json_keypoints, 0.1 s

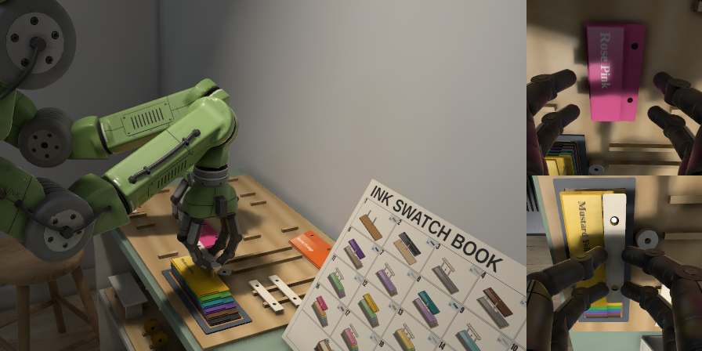R 386 -105 812, 0 0 -100, 100 2 0, 10, tips 19 -12 145, 18 14 146, -18 13 145, -18 -13 145. L 451 66 795, 0 0 -100, 100 0 0, 68, tips 18 42 147, 18 -42 147, -18 -42 147, -18 42 147. Base. Camera -12 -978 1368, 46 80 -38, 88 -48 5
{"right": {"points": [385.9, -104.8, 931.6, 370.6, -105.5, 811.6, 401.0, -104.9, 811.6], "thumb": [18.8, -12.3, 145.2], "index": [18.4, 14.0, 145.5], "middle": [-18.4, 13.3, 145.0], "ring": [-18.4, -13.1, 145.2]}, "left": {"points": [451.0, 66.1, 915.1, 494.8, 66.2, 795.0, 406.5, 66.0, 795.3], "thumb": [18.4, 42.2, 146.6], "index": [18.4, -42.0, 146.6], "middle": [-18.4, -41.9, 146.5], "ring": [-18.4, 42.1, 146.6]}, "base": [0.0, 0.0, 0.000]}

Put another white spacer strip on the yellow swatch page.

{"right": {"points": [385.6, -104.5, 929.2, 375.5, -105.1, 809.2, 395.5, -104.7, 809.2], "thumb": [18.7, 12.1, 132.2], "index": [18.4, -21.3, 124.1], "middle": [-18.4, -21.3, 124.0], "ring": [-18.4, 22.1, 124.2]}, "left": {"points": [451.0, 66.0, 915.1, 495.1, 66.2, 795.0, 406.1, 66.0, 795.3], "thumb": [18.4, 43.0, 146.6], "index": [18.4, -42.6, 146.6], "middle": [-18.4, -42.4, 146.5], "ring": [-18.4, 42.4, 146.6]}, "base": [0.1, -0.1, 0.000]}
